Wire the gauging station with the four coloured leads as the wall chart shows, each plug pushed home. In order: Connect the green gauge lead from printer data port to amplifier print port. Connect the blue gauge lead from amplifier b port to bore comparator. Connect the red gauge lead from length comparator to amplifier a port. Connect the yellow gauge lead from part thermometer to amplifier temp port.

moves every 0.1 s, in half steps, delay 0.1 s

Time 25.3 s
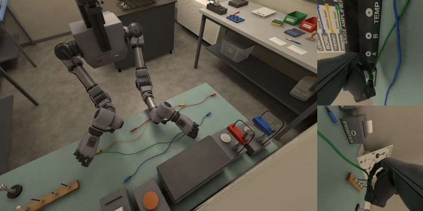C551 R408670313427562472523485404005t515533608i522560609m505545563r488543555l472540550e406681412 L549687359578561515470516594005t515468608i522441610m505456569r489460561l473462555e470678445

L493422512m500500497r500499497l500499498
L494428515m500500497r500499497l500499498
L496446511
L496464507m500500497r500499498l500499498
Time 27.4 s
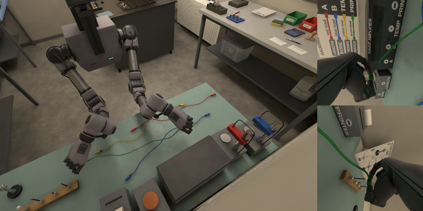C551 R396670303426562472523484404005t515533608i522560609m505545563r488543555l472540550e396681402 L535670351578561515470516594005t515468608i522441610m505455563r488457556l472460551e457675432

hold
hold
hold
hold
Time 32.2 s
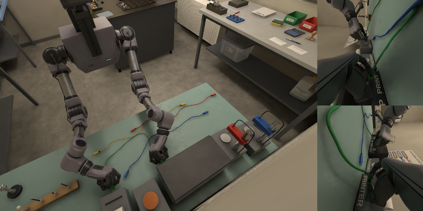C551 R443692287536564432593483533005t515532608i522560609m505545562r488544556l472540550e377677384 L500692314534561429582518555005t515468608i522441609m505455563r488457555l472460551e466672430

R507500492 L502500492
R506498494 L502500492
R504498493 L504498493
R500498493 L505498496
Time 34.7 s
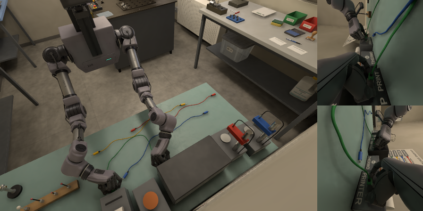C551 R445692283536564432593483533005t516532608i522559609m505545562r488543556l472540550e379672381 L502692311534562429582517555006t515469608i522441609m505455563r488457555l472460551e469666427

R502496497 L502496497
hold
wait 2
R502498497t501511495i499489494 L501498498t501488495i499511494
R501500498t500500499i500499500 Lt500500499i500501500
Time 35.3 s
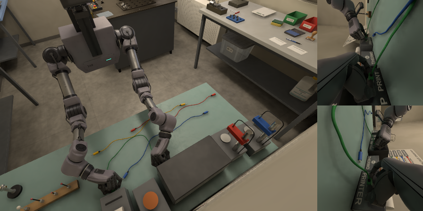C551 R445692283536564432593482533005t516532608i522559609m505545562r488543556l472540550e379672381 L502692311534561429582518555005t515469608i522441609m505455563r488457555l472460551e469666427

R501500498502500501500t500499500i500501500 L500500500t500501500i500499500
R501500498 Lt500501500
Rt500499500i500501500 Lt500501500i500499500
R500498500t500499500i500501500 L500498500t500501500i500499500
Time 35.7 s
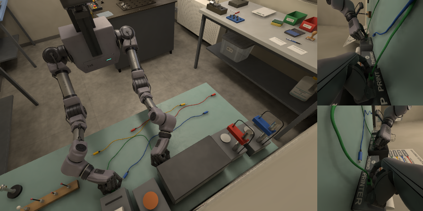C551 R445692283536564432593483533008t516530608i522561609m505545562r488543556l472540550e379672381 L502692311534561429582518555008t515471608i522440609m505455563r488457555l472460551e469667428

R497490505t500495500i500505500m500500501 L497490505t500505501i500495500m500500501
R494478510t500493500i501507500m500499505r500498505l500499504 L494480510t501506500i501492500m500501505r500502505l500501504
R489466519t500496500i500505500m500498507r500497506 L489466524t500504500i500494500m500502507r500501505l501503505
R487458527m500498507r500498508l500499504 L483456534t500501500m500501507r500501505l501502506
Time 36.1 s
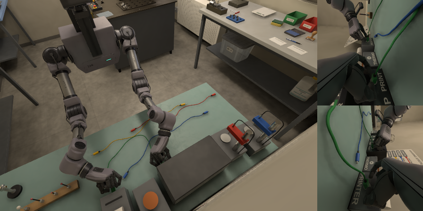C551 R444688286536564432593483533016t516525608i523567609m505543567r489541560l472540554e378674382 L501687314535561429582518555016t516476608i523433609m505457567r488459559l473461554e467670429

R484454532m500500506l500499504 L477454540t500499500m500500506r500501506l500501505
R484456532m500501504r500500504l500499504 L476456542m500499504
R486468524m500501503l500499504 L482470536r500501504
R491482516500500500500l500499502 L486480524m500500501l500500501
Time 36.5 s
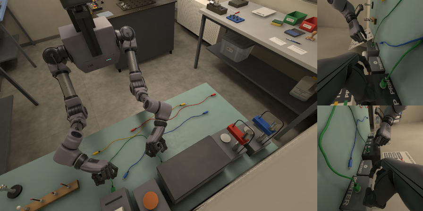C551 R440678293536564432593483533016t516525608i523567609m505543574r489540566l473538559e376678385 L496678323535561429582518555016t516475608i523432609m505456573r489460565l473462559e461676433

R496490507 Lm500500501
L499496502
R500500500
hold
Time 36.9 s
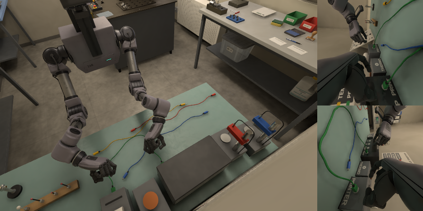C551 R440678293536564432593483533016t516525608i523567609m505544574r489540566l473538559e376679386 L496677324534561429582518555016t516475608i523432609m505456574r489460566l473462560e460677433

hold
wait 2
B499504500
B495515500
B489530499
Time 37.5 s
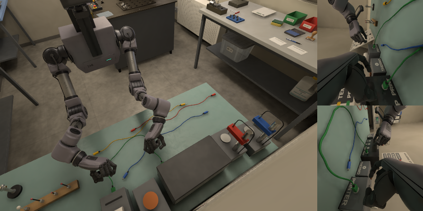C551 R440678294536564432593483533016t516525608i523567609m505544574r489540566l473538559e377679387 L496677324534561429582518555016t516475608i523432609m505456574r489460566l473462560e462677435

B485543499
B484548499
B484545499
B487537499
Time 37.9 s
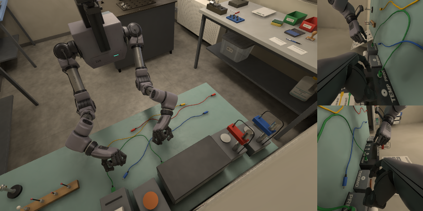C551 R454678309536564432593482532016t516525608i523567609m505544574r489540566l473538559e391679403 L510678339534562429582517555016t516475608i523432609m505456574r489460566l473462560e476677450

L495500497 B492524499
hold
R495496493
hold
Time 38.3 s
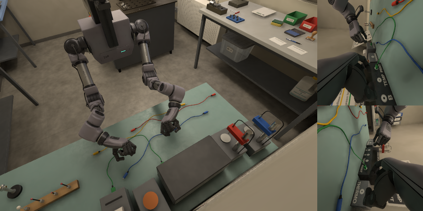C551 R460678316535564432593483532016t516525608i523567609m505544574r489540566l473538559e395679408 L516678346534561429582517554016t516475608i523432609m505456574r489460566l473462560e480677455

hold
hold
hold
hold
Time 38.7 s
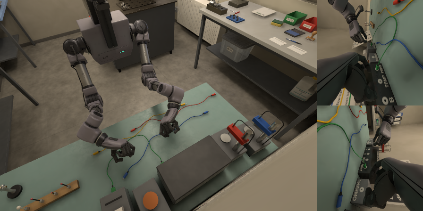C551 R459678315536564432593483532016t516525608i523567609m505544574r489540566l473538559e395679407 L515678345534562429582517555016t516475608i523432609m505456574r489460566l473462560e480677454

R499500497500504500500 L511500509500494500500
R499502497500510500500t500504500i500497500 L529502521500484500500t500496500i500504500
R500504496500516500500t500503500i500498500 L550504538500474500500t500497499i500503499
R499504493499522502500t501510497i500492497m500500498r500500498l500500498 L564504550500464500500t501490497i499509496m500500498r500500498l500500498
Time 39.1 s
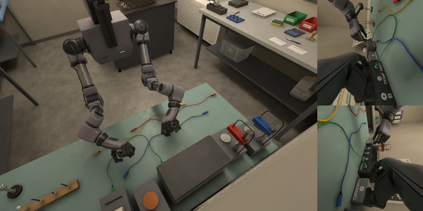C551 R459678314532564430595483528013t516527608i523566609m505544574r489540566l473538559e397680409 L519678348540562432577518561013t516473608i523434609m505456574r489460566l473462560e480680457

R499506490497528501500t500501500i500499500m500500501r500500501l500500501 L573506558502456501500t500499500i500501500m500500501r500500501l500500501
R500508488497532501500t500501500i500498500m500500501r500500501l500500501 L582506563502448501500t500499500i500502500m500501500r500500501l500500501
R500508488497534501500t500507497i499492497m500500498r500500498l500500499 L583508565501446498500t500493498i499508498m500500498r500499498l500500499
R498510487496536502500t500499501i500501501m500501500r500501500l500500501 L581510564501444498500t500501501i500499501m500500501r500499500l500500499
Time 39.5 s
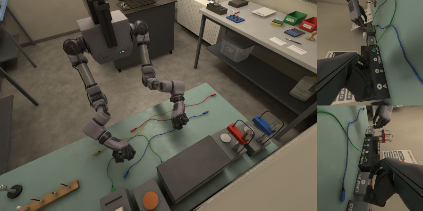C551 R458679311517564425598483507007t516531607i522562608m505543574r489540566l473538560e403682414 L536679362559562449553518583007t516469607i522439608m505457574r489460566l473462560e479686463

R498514487498538503500m500500501r500500501l500500501 L577514562501442498500m500500501r500500501
R500514488499536502500l500500501 L570514558501442498500l500500501
R499516486497536501500 L565516555501442498500
R499518486496536502500 L559520554501442498500
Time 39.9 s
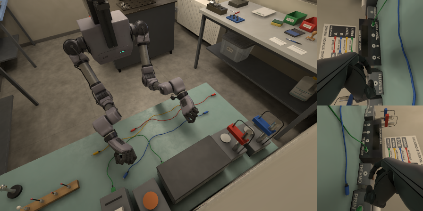C551 R457682308495563423597484481009t516530608i522563609m505544575r489540566l473538560e410681419 L553682376575563479514517598008t516470608i522437609m505457574r489460566l473463559e478689466

R498520487496538502500 L555522552503440499500
R500520488497536501500 L551522547503442499500
R501522487497534501500 L544522541501444498500
R500520488496530502500 L533520535501452498500
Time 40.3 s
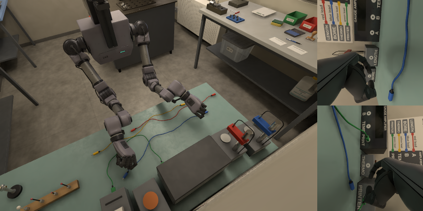C551 R455687306474562426588484456009t516529609i522564609m505544575r489540566l473538560e415679421 L565687389577563512472516595009t516470608i522437609m505457574r489460566l473462559e481689466

R500518491496524502500 L524518527501462498500
R500512496497516501500 L515512518501474498500
R499506497
R498502499500502500500 L502502501502496501500
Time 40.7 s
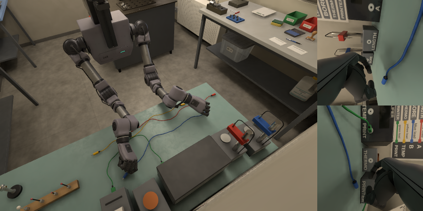C551 R455690304462561430581484443009t516529609i522564609m505544575r489540566l473538560e416677420 L570690395572562531449516585009t516470608i522437609m505457574r489460566l473462559e484687465

hold
R500500500 L500500500500500500500
hold
hold
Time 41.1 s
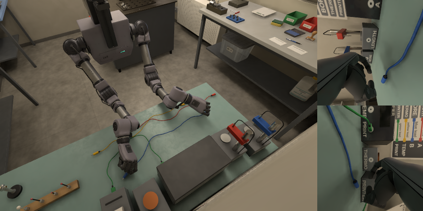C551 R455690304462560430580484443009t516529609i522564609m505544575r489540566l473538560e416677420 L570690395571562532449516584009t516470608i522437609m505457574r489460566l473462559e484687465

hold
R500506500 L500506500
R500516500 L499516502
R500526500 L499526502
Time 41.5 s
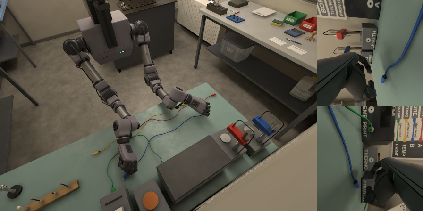C551 R455691304462561430580484443009t516529609i522564609m505544575r489540566l473538560e416677420 L570692395571562532449516584009t516470608i522437609m505457574r489460566l473462559e484687465

R500534500 L499534502500502500500
R500536500 L500536500
R500536500 L500536500
R500528500500498500500 L500528500
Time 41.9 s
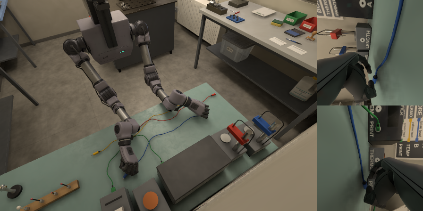C551 R455699304462561430580484443009t516529609i522564609m505544575r489540566l473538560e414679420 L570699395572562531449516585009t516470608i522437609m505457574r489460566l473462559e483689467

R500520500 L500518500
R500510500 L500510500
Li500499501
hold
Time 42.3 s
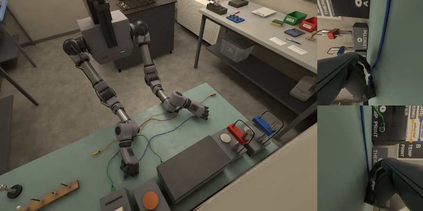C551 R455701304463560429581484443009t515529608i522563609m505544575r489540566l473538560e414679420 L570701395572562531449516585008t515471608i522438609m505457574r489460566l473462559e483689468

Ri500501501
Ri500501502
Li500497502
hold
Ri500502502
Rt500502500i500499501 Lt500498500i500499501
R497508501t500505500i499496501 Lt500495500i499504501
Rt500505500 L499508502
Rt500504500i499495500 Lt500496500
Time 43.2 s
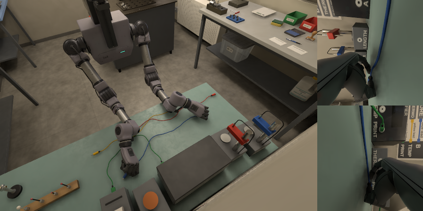C551 R456701303463560429581483444005t515532608i522560609m505544575r489540566l473538560e414679420 L570701394572562531449516585004t515467608i522440609m505457574r489460566l473462559e483689468

Rt500503500i499495500 Li499504500
Lt500498500i499504500
Rt500499500i500499500 Lt500497500
Rt501502498i500497498m500500498r500500499l500500499 Lt501500499i500501499
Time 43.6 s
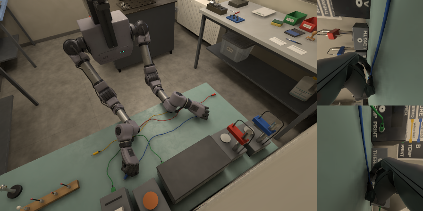C551 R456701303463560429581483444001t515535609i522557610m505544575r489540566l473538560e414679420 L570701394572562531449517585000t515465609i522442609m505457574r489460566l473462559e483689468

Rt501506496i499494496m500500497r500500497l500500497 Lt501497498i500504498m500500498r500500498l500500498
R494508506t501507496i499493496m500500497 L496508507t501496497m500500497r500500497
Rm500500497r500500497l500500497 Lt501495498i500506498m500500497r500500497l500500497
Rt501507497i499492496m500500497r500500497l500500498 Lt501494497i500507497m500500497r500500497
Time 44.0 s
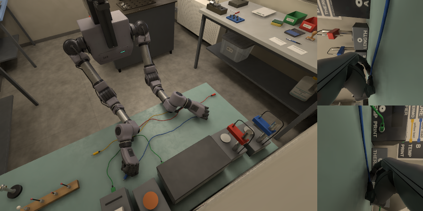C551 R455701303463560429581484443000t515535608i522557609m505544572r489540564l473538557e414679420 L570701394572562531449516585000t515464608i522442609m505457572r489460564l473462558e483689468

Rm500500497r500500497l500500498 L497508505i499508496m500500497r500500497l500500498
R495506504t502509496i499490495m500500497r500500497l500500498 L497506505t501493497m500500497r500500497l500500498
R495496504502496501500t503516492i499484490m500500497r500500497l500501498 L497498505t501492497i499509496m500500497r500499497
R495484504502490501500t504521489i499480486m500500497r500501497l500501498 L497488505i499510495m500499498l500499499
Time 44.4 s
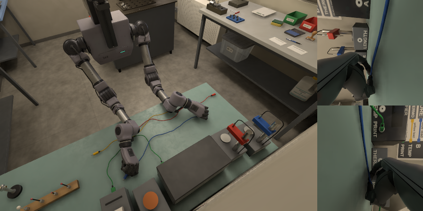C551 R455701304463561429581484444000t515535608i522557609m505544568r489540560l473538554e414679420 L570701394572562531449516585000t515464608i522442609m505457568r489460560l473462555e483689468

R495462509500482500500t504519490i499481487m500500497l500501498 L499468502t502490496
R493444512500476500500t503515492i499484490m500500497r500501498l500501498 L501452498t503489495i499511494m500500499l500499499
R490438522500472500500t502511495i499488493m500500497r500501498l500501498 L501444498m500500498r500499499l500499498
R484436532500468500500t503513493i499486491m500501498 L498442499m500500497r500499498
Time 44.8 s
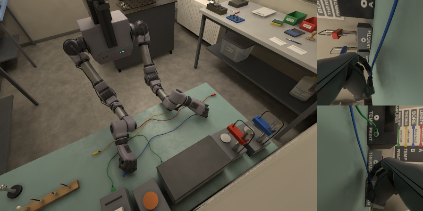C551 R454691306474561425589484456000t515535608i522557610m505544564r488541557l472539552e412683423 L570693395572562531449516585000t514464608i522443610m505456566r488459559l473461554e484688466

R478442543502468501500t504516492i499484489r500502499l500501499 L497442501l500499498
R475442552502468501500t504518490i499482487 L500442500m500499498r500499498
R474450559502470501500t504520488i498480485 L501448498
R470456561500472500500t505522487i499479484 L502450501
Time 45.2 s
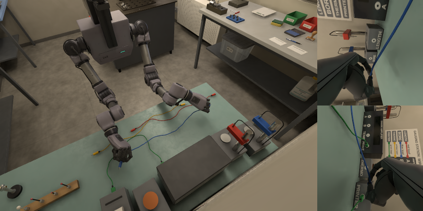C551 R450677318495560420597485482000t514536608i522557610m505545562r488543555l472540550e407688426 L570679395572562531449516585000t514464608i522443610m505455563r488457556l472460552e484684462

R469464558500476500500 L499456502
R471470555502478501500 L500462500
R478480543503484499500 L501474498
R486488529503492499500 L501482498
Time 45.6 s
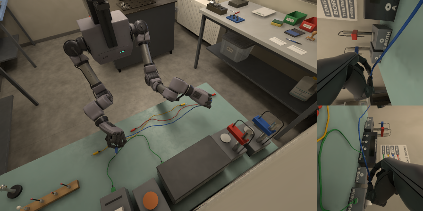C551 R445671329507559420599485497000t514536608i522557610m505545562r488543555l472540550e401692428 L570672395572562531449516585000t514464608i522443610m505455563r488457556l472460551e485681459

R492496514 L500490500
R496498502502498501500t505520489i498480485
Rt505515492i499484489
Rt504510495i499488492m500501499r500500499l500501499
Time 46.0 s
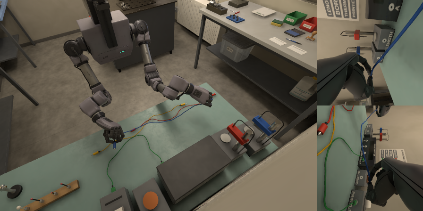C551 R443670332509560421599485500000t514536609i522557610m505545562r488543555l472540550e400692427 L570670395572562531449516585000t514464608i522443610m505455563r488457556l472460551e485681459

Ri499489493
Rl500500501
Rm500500501r500500501l500499501
hold
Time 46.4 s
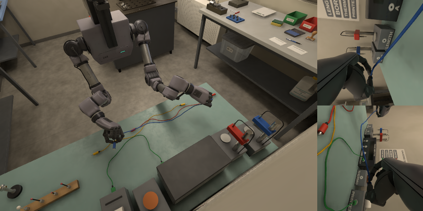C551 R443670331509560421599485499001t515535609i522557610m505546561r488543555l472541550e400692427 L570670395572562531449516585000t514464608i522443610m505455563r488457556l472460551e485681459

hold
B506506503
B515517508
B524529513
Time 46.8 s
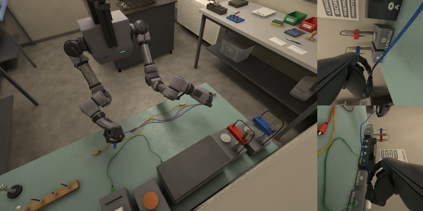C551 R451670331510560421599485501001t515535609i522557610m505546562r488543556l472540551e405692426 L576671396571563532448516584000t514464608i522443610m505455563r488457556l472460551e490681459

R513498498 B531538516
Lt504490495i499511492l500499499 B535542518
B535543518
B532540517
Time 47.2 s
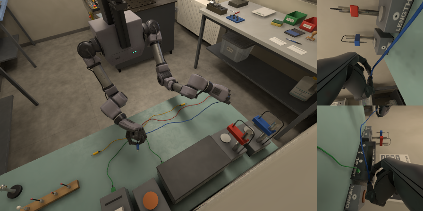C551 R484670328514560422599485506001t515535609i522557610m505546562r488543556l472540551e431692422 L606670401569562536444516581001t515465608i522443610m505455563r488457556l472459551e514681458

B526532514
B517521510
B508509504
hold
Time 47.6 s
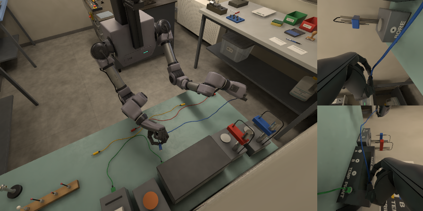C551 R499670328516560422598485509001t515535609i522557610m505546562r488543556l472540551e447692420 L619670403568562538442516580001t515465608i522443610m505455563r488457556l472459551e529681459

hold
hold
hold
hold
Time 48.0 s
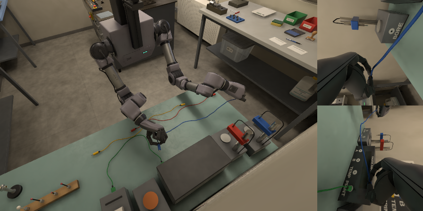C551 R498670328516560422598485508001t515535609i522557610m505546562r488543556l472540551e446692420 L618670403568562538442516580001t515465608i522443610m505455563r488457556l472459551e528681459

hold
hold
hold
hold
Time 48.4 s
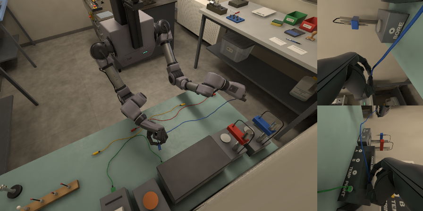C551 R498670328516560422598485509001t515535609i522557610m505546562r488543556l472540551e446692420 L618670403568562538442516580001t515465608i522443610m505455563r488457556l472459551e528681459

R503500500500498500500 L498500496500508500500
R504502501500496500500 L496502492500518500500
R510502502500494500500 L492504487500530500500
R515504503500492500500 L491504482500540500500t503488495i499512492
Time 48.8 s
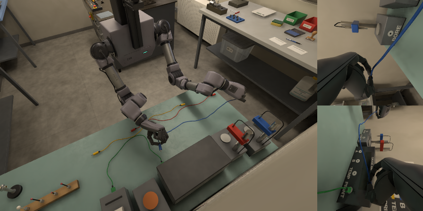C551 R499670328518560422598485511001t515535609i522557610m505546562r488543556l472540551e446692419 L617671401573562529452516587001t515465608i522443610m505455563r488457556l472459551e527683461

R520506507500490500500 L489506478500548500500
R523508506500488500500t502510496i499488492 L487506476500552500500t503486493i499514490
R524510507500488500500 L487510476500552500500t504483491i499516489
R524510507500488500500 L488510475499554502500t504481490i499518487
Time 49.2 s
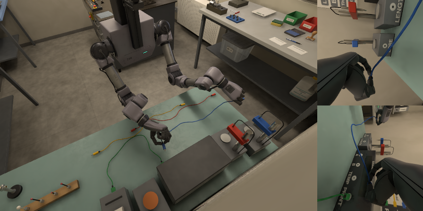C551 R504672330524560424597485519001t515535609i522556610m505546562r488543556l472540551e447692419 L614672395578562500487515598001t515465609i522443610m505455563r488457556l472459551e528687466

R528512509501488498500 L488512475499554502500t505479488i499519485
R530514509501488498500 L488512475499554502500t505477487i498521484
R530516509500488500500 L487514476499554502500
R531516512500488500500 L489516478499554502500
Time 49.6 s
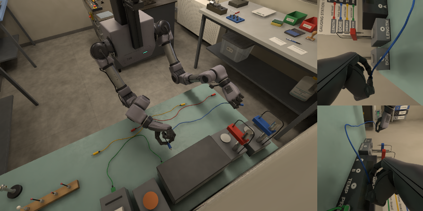C551 R511675332531560427595485528001t515535609i522556610m505546562r488543556l472540551e448691420 L611675388572562470527515595000t514464609i522443610m505455563r488457556l472459551e537688473

R534516514500488500500 L490520476500554503500t507478486
R537518514500488500500 L490520476502554501500
R540520513500488500500 L488522475499556502500
R539522515501488498500 L488522475499554502500
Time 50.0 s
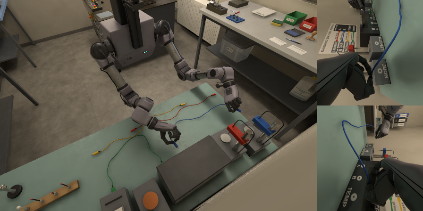C551 R519679335538561430592485536001t515534610i522556609m505546562r488543556l472540551e452690422 L608679381555562444562515577000t514464609i522443610m505455563r488457556l472459551e548685478

R536522515501488498500 L490522479500550503500
R534522514500490500500 L492520480500546503500
R529516511500492500500 L493516485499536502500
R520510507500494500500 L497510491499524502500
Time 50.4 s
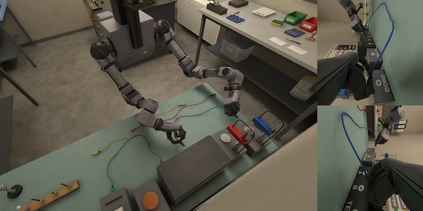C551 R527683338543561433589484543001t515534610i522555609m505546562r488543556l472540551e454689423 L605683377533562429584515553000t514464609i522443610m505455563r488457556l472459551e556677477

R507506505t503512494i499490494 L498506496t506480487i498520484
Lt506484491i499516488m500500499r500500499
Lt505489494i499512492r500499499l500500499
Lt504490495
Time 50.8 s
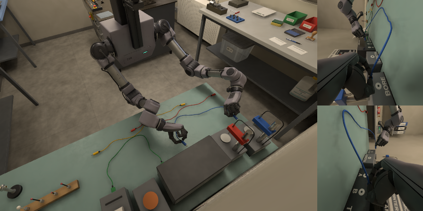C551 R528684339544561434588484544001t515534610i522556609m505546562r488543556l472540551e455689424 L604684376530562427586516549001t515464609i522443610m505455562r488457555l472459550e558675476

hold
Li499511492r500501500l500500501
hold
hold
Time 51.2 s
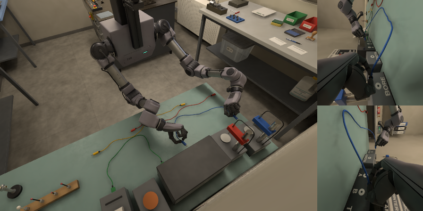C551 R528684339544561434588484544001t515534610i522556609m505546562r488543556l472540551e455689424 L605684376530562428586516549001t516465609i522443610m505455562r488457555l472459551e558675476

R501506498498502499500 L500508497502502501500
R502514497498504499500 L501516496
R503524495497506498500 L502522494
R506530492494508498500 L504528491
